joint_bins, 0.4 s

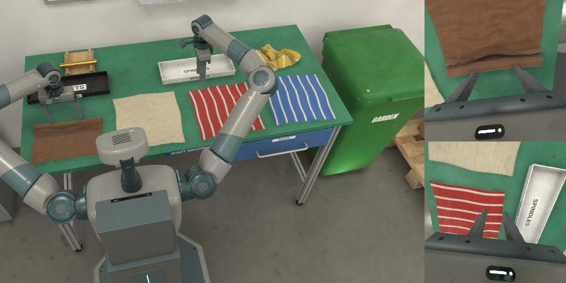R joints 141 44 -126 87 -56 95 -57, 588 -357 990, 0 0 -100, 100 1 0, 43. L joints 126 45 -108 110 -64 90 -120, 530 242 897, 0 1 -100, 1 100 1, 104. Torso joints 443. Base. Camera -653 -50 2195, 58 -18 -80, -23 -97 5

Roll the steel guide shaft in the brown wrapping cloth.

128 128 128 128 128 128 128 85 129 130 129 134 129 128 132 207 128 128 128 128
